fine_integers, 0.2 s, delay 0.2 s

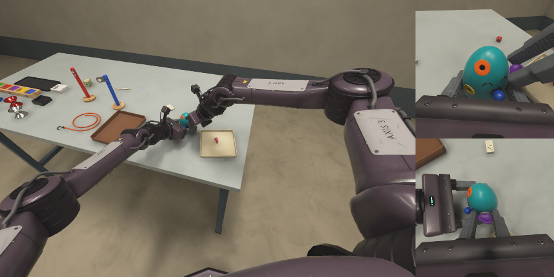R 686 -135 877, 55 25 -80, 41 -91 0, 28. L 726 -118 832, 48 -77 -41, -85 -53 0, 70. Camera 134 -25 1385, 64 -20 -74, -30 -95 0
68608,-13468,87671,-27950,-6081,-9338,2847,72642,-11803,83153,19884,-11056,12842,6964

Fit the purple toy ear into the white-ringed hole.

68658,-13427,87558,-27945,-6071,-9329,4247,72818,-11612,83003,19957,-10997,12858,9964
